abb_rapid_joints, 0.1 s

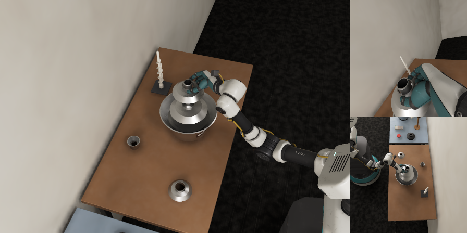R joints 62 25 98 -2 -86 88, 686 -437 293, 83 18 -53, 21 -98 0, 31, tips 14 14 124, 15 76 125, 6 45 62, -10 43 56, -22 42 51. Torso joints 157. Base. Camera 417 533 1397, 20 -57 -79, -96 -28 -4
MoveAbsJ [62.3,24.5,97.9,-2.4,-85.7,88.4], vmax, fine, tool0;
g_MoveTo 31.0;
Set_thumb [14.4,14.5,124.4];
Set_index [14.9,75.6,125.2];
Set_middle [6.2,45.3,62.3];
Set_ring [-10.0,43.2,55.9];
Set_little [-21.7,41.6,51.3];
Set_torso [156.8];
Set_base [0.0,0.0,0.0];

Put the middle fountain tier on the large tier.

MoveAbsJ [58.7,24.8,98.8,-2.4,-83.5,90.0], vmax, fine, tool0;
g_MoveTo 16.0;
Set_thumb [15.8,33.0,121.5];
Set_index [17.1,56.9,121.3];
Set_middle [6.3,44.5,63.0];
Set_ring [-10.2,43.5,55.6];
Set_little [-21.1,40.8,51.5];
Set_base [0.1,-0.1,0.0];
